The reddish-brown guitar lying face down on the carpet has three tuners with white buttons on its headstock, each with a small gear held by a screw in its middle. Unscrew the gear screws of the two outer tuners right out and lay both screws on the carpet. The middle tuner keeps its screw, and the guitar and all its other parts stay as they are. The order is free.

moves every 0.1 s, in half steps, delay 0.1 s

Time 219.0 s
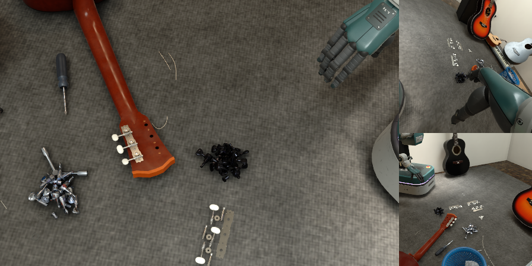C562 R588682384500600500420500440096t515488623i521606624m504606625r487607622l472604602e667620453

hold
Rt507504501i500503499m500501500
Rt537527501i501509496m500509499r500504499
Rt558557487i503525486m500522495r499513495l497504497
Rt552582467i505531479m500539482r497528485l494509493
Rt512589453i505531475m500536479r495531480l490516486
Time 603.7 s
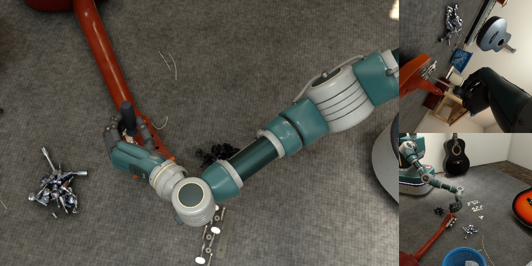C562 R481712363483520596402501482019t503528623i521560625m504563626r487564623l473563609e579685370

R514506504497450506500e541542621
R514506506496442509500
R515506508496438509500
R516506509496436509500
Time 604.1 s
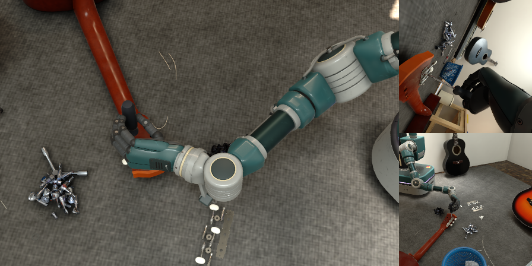C562 R482712363448520583415494448018t503528623i521560625m504563626r487564623l473563609e587691396

R515506510496436509500
R513506511494438510500
R511506512494438510500
R510504511496438509500
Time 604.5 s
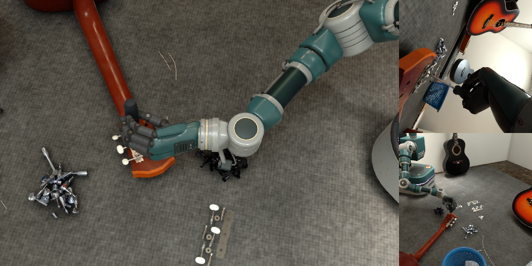C562 R483712364416517551447486417019t503528623i521560625m504563626r487564623l473563609e592684420

R510504511497444508500
R506506511497450506500
R505506509497454506500e476442535
R504504512497452506500e451422528
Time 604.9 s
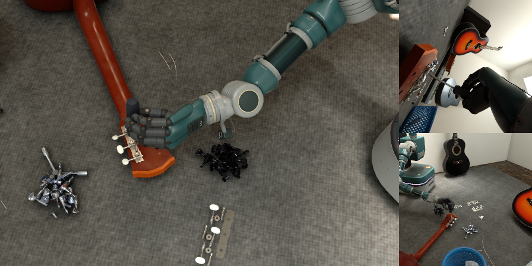C562 R483712364402512516482481403019t503528623i521560625m504563626r487564623l473563609e592674430

R504504512497450508500e448426514
R503504514497446508500t507522494m500494498r501495499
R501504515497440508500
R500504513497440508500
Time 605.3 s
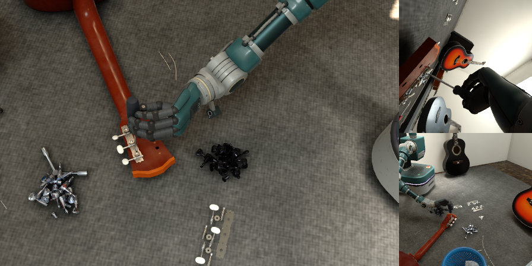C562 R484712365402505480518478404019t504528623i521560625m504563626r487563623l473563609e582663430

R500504509498448505500
R501504506498460505500
R500504504499470503500
R503502501501482502500
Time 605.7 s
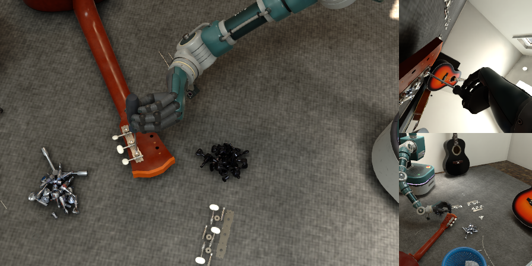C562 R484713366414500449550478416019t504528623i521561625m504563626r487563623l473563609e576667418

hold
hold
hold
R502496499
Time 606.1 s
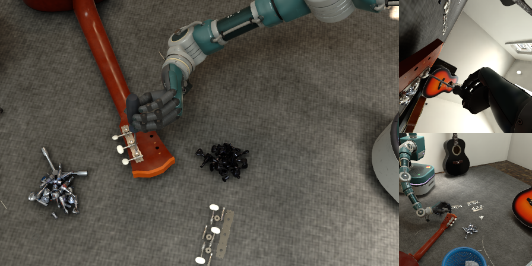C562 R484713366417499445554479419019t504528623i521561625m504563626r487563623l473563609e575667416

R502488499503502501500
R501486497502514499500
R500486496503530496500
R503492492503548492500
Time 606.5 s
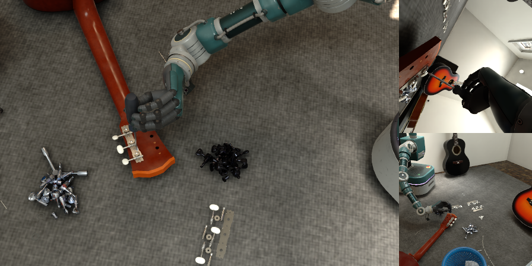C562 R483711366411501454545479413019t504528623i521561625m504563626r487563623l473563609e578664424

R503494489504562491500
R506498486506560490500e541506539
R505498488506550490500
R502498490503542492500
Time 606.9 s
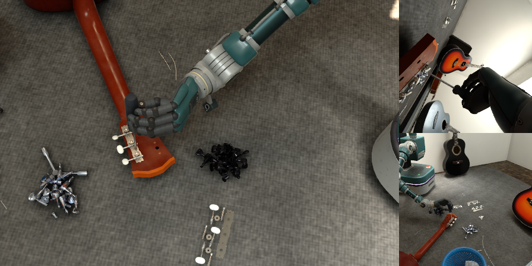C562 R483710365401509492506481402019t504528623i521561625m504563626r487563623l473563609e586664433

R500498491503540494500
R500498491503540494500
R501496493503540494500e541576462
R499498494503538494500
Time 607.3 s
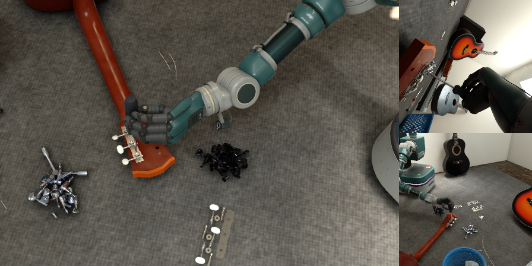C562 R483710364403514520477482404019t504528623i521561625m504563626r487563623l473563609e595679428

R496496493506538494500
R495498491505542493500
R494498489504556491500
R491498487507572487500
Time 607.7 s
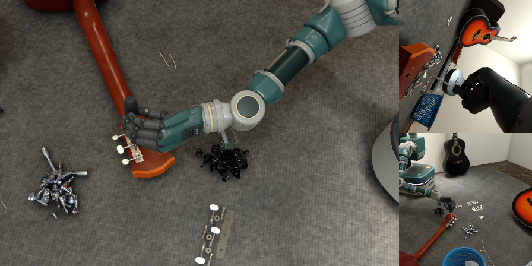C562 R482710364415518550447487416019t504528623i521561625m504563626r487563623l473563609e593686418

R488498486509582486500
R486498487509584486500t504522494r500495498
R488496490507576487500
R489494492506566490500
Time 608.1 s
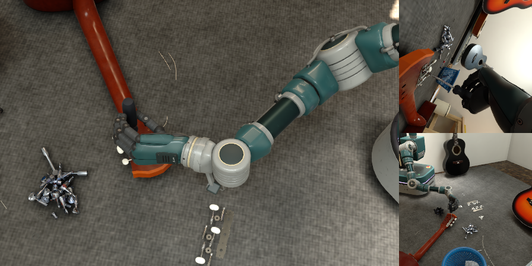C562 R481711364458521588409498458019t504528623i521561625m504563626r487563623l473563609e585690385

R489494497507560492500
R490498498505550493500
R493498499503536496500
R497498499502518499500
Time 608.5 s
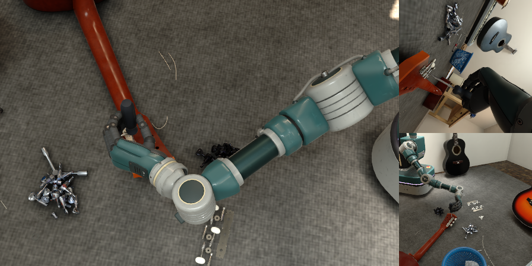C562 R480711363494520598400504493019t504528623i521561625m504563626r487563623l473563609e575678360

hold
R501498502500500500500
hold
hold
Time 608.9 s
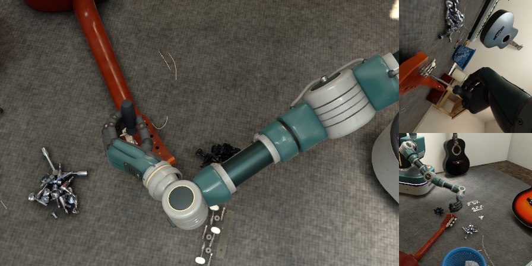C562 R480711363496519598400505495019t504528623i521561625m504563626r487563623l473563609e574676358

hold
R502496499
hold
R502500499
R502502499
R502502499
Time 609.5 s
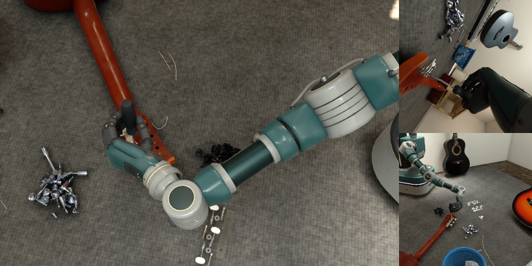C562 R481712363496519598400505495019t504528623i521561625m504563626r487563623l473563609e575676358

R502502499
R502502499501500502500
R502504499
hold
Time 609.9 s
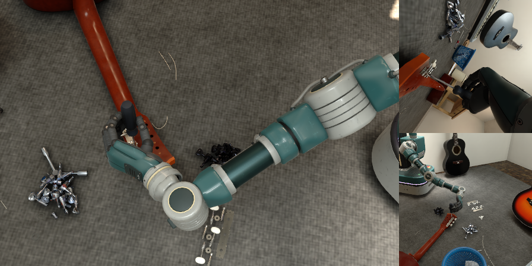C562 R480712363496519598400504495019t503528623i521560625m504563626r487563623l473563609e574675357

hold
hold
R504502500498498501500
R504502500498492501500
R505504502498484501500
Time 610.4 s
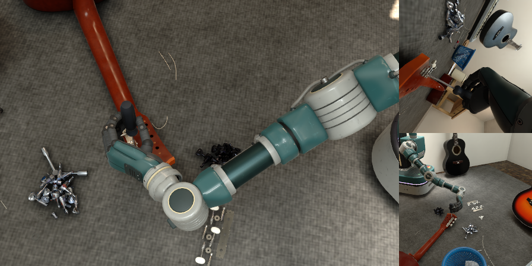C562 R481712363494519598400503494019t503528623i521560625m504563626r487563623l473563609e575677359

R507504501497478504500
R510504502497468506500e531552581
R513504502497460506500e537550600
R514506504497448506500
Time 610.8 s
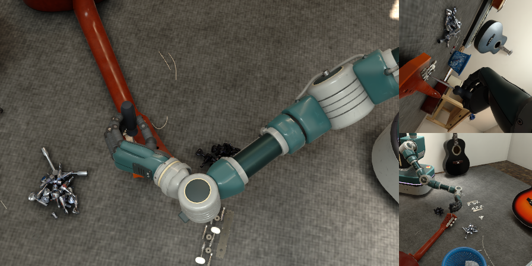C562 R481712363476520595403499475019t503528623i521560625m504563626r487563623l473563609e582687375

R514506506496442509500
R517506507496438509500
R515506508496438509500
R515506510494436510500
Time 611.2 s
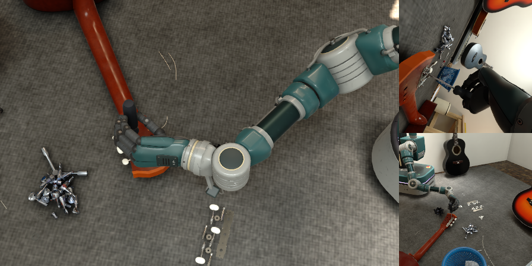C562 R482712363438520576421492439019t503528623i521560625m504563626r487563623l473563609e590691402

R513506511494436510500
R513504511496436509500
R510504511496438509500
R508504511496444509500
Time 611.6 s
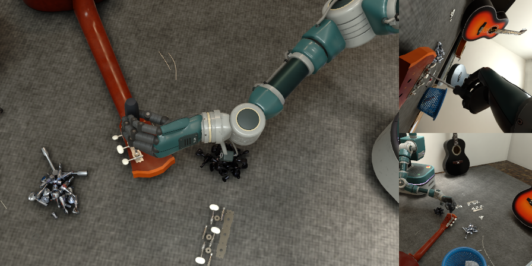C562 R483712364410516541457485411019t503528623i521560625m504563626r487563623l473563609e594683423

R506504511497452506500
R505504509498456505500e473440539
R503504510497454508500e449418532
R504504512497450508500e446420517
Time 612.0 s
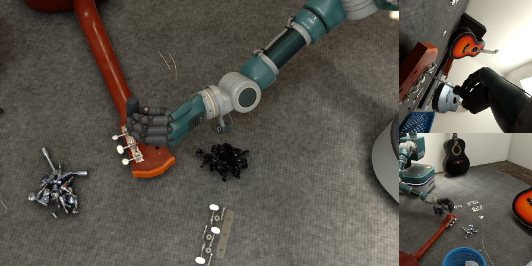C562 R484712364401511509489481402019t503528623i521560625m504563626r487563623l473563609e590671432

R503504514497446508500e452442498
R501504515496442509500
R500504513497442506500
R501502511498446505500
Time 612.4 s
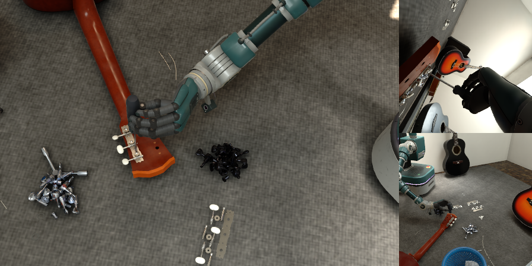C562 R484712366404503471528478406019t504528623i521561625m504563626r487563623l473563609e581664428

R502502508498456505500
R500502504500470504500
R501502502501482502500t506523494m500495499r501496499
hold
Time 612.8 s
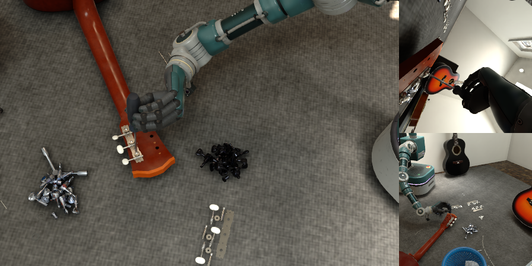C562 R484713367416500446552479418019t504528623i521561625m504563626r487563623l473563609e575667417

R504502498500496500500
hold
hold
hold
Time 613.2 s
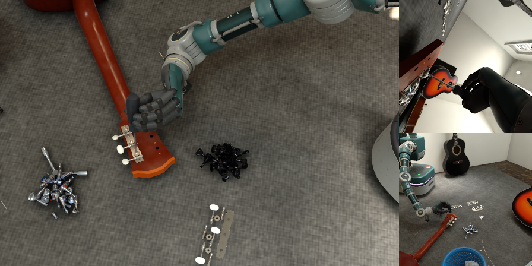C562 R484713366417499444555478419019t503528623i521561625m504563627r487563623l473563609e575668416

R501494502
R501488502503504501500
R502486499504516498500
R502486495503532496500
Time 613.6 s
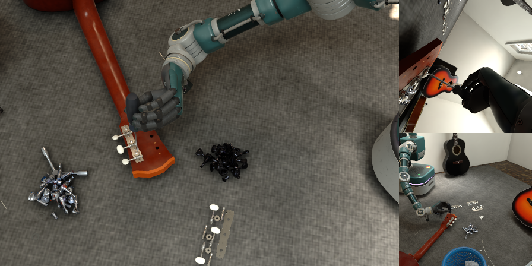C562 R484711367415500448551479416019t504528623i521561625m504563627r487563623l473563609e576665421

R503490492503548494500
R502494487504560491500
R506496486505560488500e540508538
R505498488504552491500e536528517
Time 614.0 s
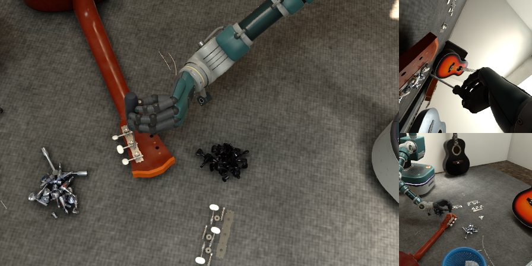C562 R483710366402507484514480403019t504528623i521561625m504563627r487563623l473563609e584663433

R503498489505544493500
R502500490503540494500
R500498491503540494500e546578471
R498498492503540494500e527560465
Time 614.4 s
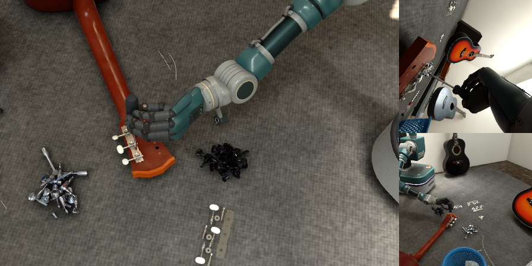C562 R483710365402513514484482403019t504528623i521561625m504563627r487563623l473563609e593675431

R498496492503540494500e505538463
R498496492505542493500
R497500490505548493500
R493498488506562490500
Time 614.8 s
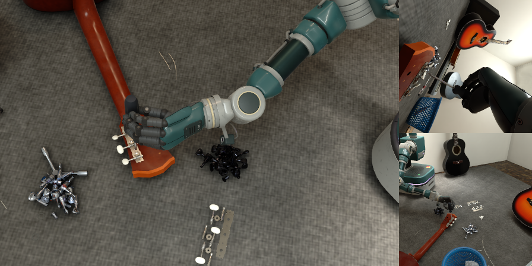C562 R483710364411516544454486412019t504528623i521561625m504563627r487563623l473563609e593683422

R489498488507576487500t505522493i500490496m500494497r500496499
R488498486508582485500
R486496487508582485500
R487494489507574487500
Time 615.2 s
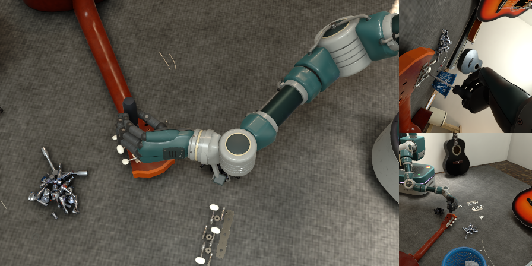C562 R482711364450521584414496450019t504528623i522561625m503563626r487564623l473563609e586690392

R487494493506566490500
R489496497505556493500
R492498497504544495500
R496498500504530495500
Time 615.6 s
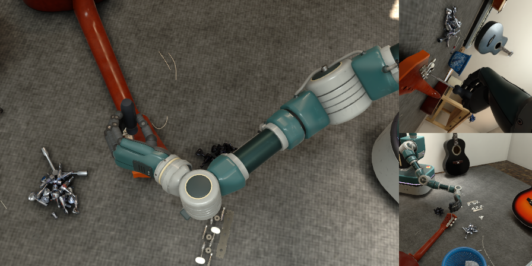C562 R481711363490520597401504489019t504528623i522561625m503563626r487564623l473563609e576680364

hold
R500496500501504502500
hold
hold
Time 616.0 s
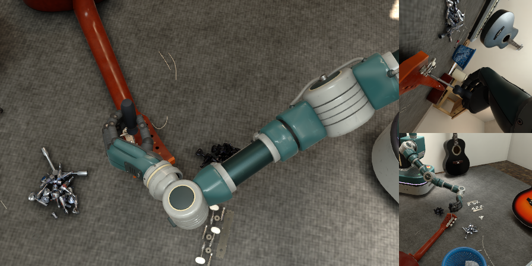C562 R481711363496519598400504495019t504528623i522561625m503563626r487564623l473563609e574676359

R501498502
hold
hold
hold
R500500500
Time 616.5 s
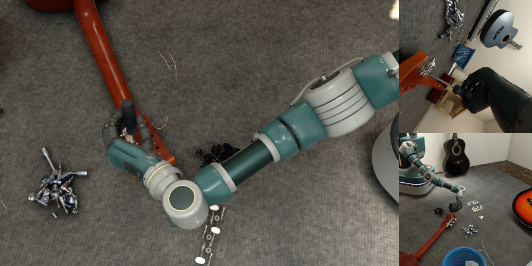C562 R481711363496519598400504495019t504528623i522561625m503563626r487564623l473563609e574676359

R502502499
R502504499
R502504499
R502502499
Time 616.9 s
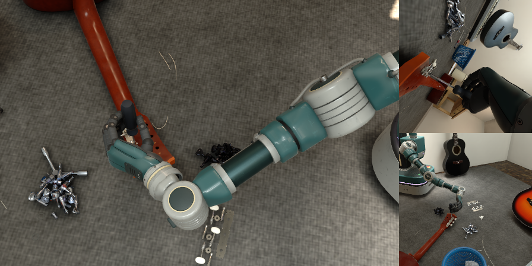C562 R481712363496519598400504495019t504528623i522561625m503563626r487564623l473563609e574675358

R502504499
hold
hold
hold
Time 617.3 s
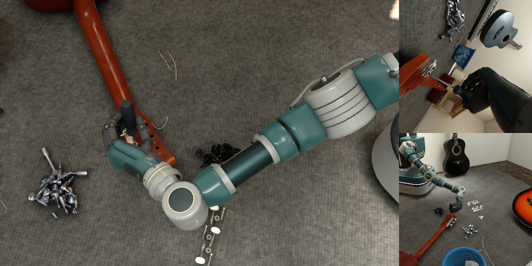C562 R480712363496519598400504495019t503529623i522561625m503563626r487564623l473563609e574675358

R504504498498496501500
R504504500498492501500
R505504502499486503500
R507504501497478504500
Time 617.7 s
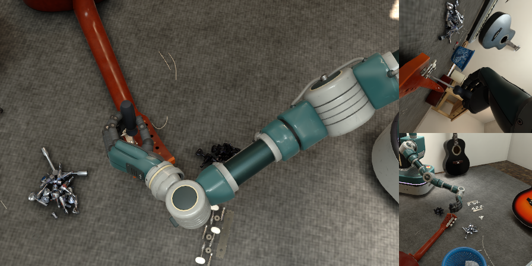C562 R481712363490520598401502490019t503529623i522561625m503563626r487564623l473563609e576679362

R510504502497468504500
R513504502497458506500e538550602
R514506504496448509500
R514506506496442509500
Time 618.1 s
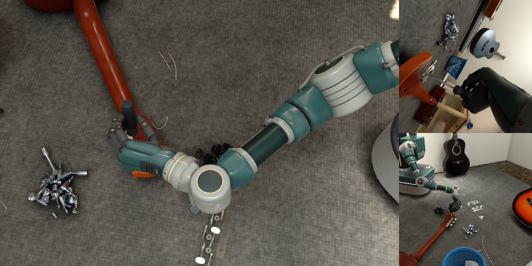C562 R481712363462520590408497462019t503529623i522561624m503563626r487564623l473563609e584689382

R515506508496438509500i499490497r501494498
R515506508496438509500
R514506509496436509500
R513506511494436510500
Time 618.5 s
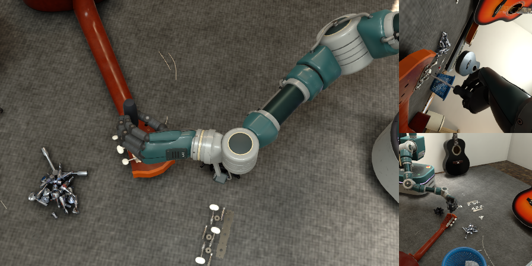C562 R482712364426518565433489426019t503529623i522561625m503564626r487564623l473563609e591688409

R511506512494436510500
R508504511494438510500
R508504511496444509500
R506504511498452505500
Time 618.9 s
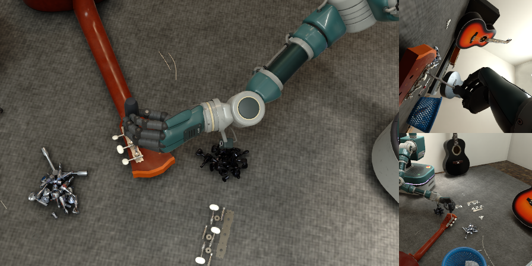C562 R483712364405513527471482406019t503529623i522561625m503563626r487564623l473563609e594680426

R505504509498454505500
R503504510497452508500e451422528
R504504512497450508500
R503504514497446508500
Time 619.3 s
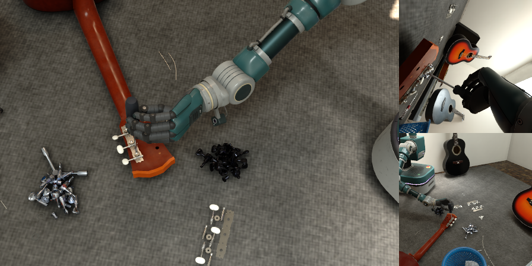C562 R484712365400508495503480402019t504529623i522561625m503563626r487564623l473563609e586666432

R500504513496440509500
R500504513497440508500
R500504509498448505500
R501502506498460505500
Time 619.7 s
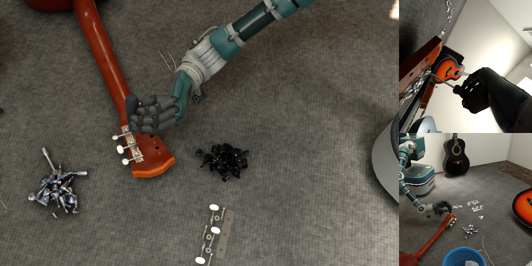C562 R484712366410501457542478412019t504529623i522561625m503563626r487563623l473563609e578664425

R500502504499470503500
R501502502501482502500
hold
Rm501493498r500496499
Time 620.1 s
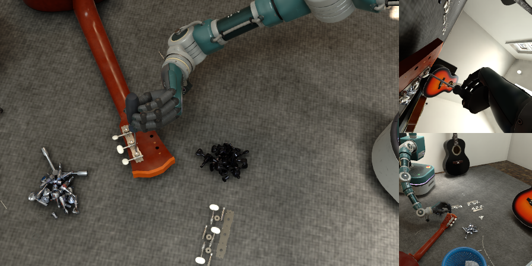C562 R483712367417499445554479419019t504529623i522561625m503563626r487563623l473563609e575667416

hold
hold
R503498501
R503490501
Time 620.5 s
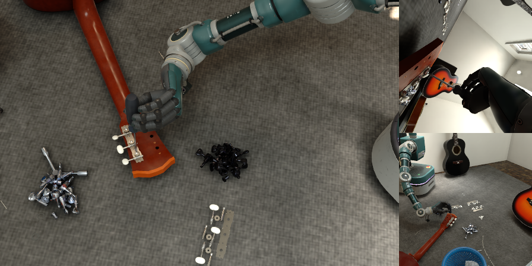C562 R484712366417500445554479419019t504529623i522561625m504563626r487564623l473563609e575667416

R503486501502508499500
R501486497504524498500
R502490495504542495500
R503492489504558491500
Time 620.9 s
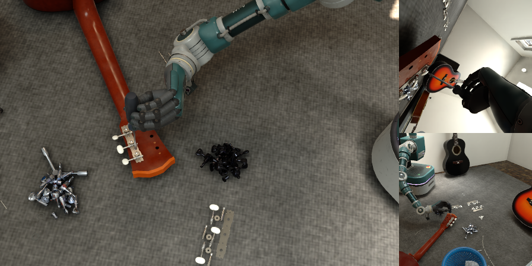C562 R483711366409502459540479411019t504529623i522561625m504563626r487564623l473563609e579663427

R504494486503564489500e541498548
R504498486504554491500
R503500489505544493500
R502500490503540494500
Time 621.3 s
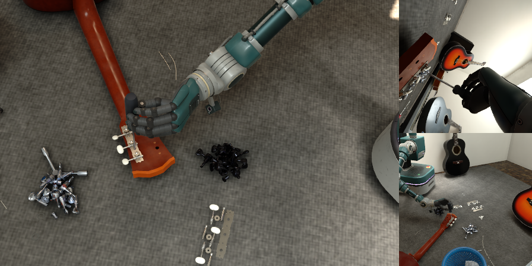C562 R483710365400509497501481402019t504529623i522561625m504563626r487564623l473563609e587666433

R502498490503540494500
R501498493503540494500
R499496494503540494500e527562461
R498496492503540494500
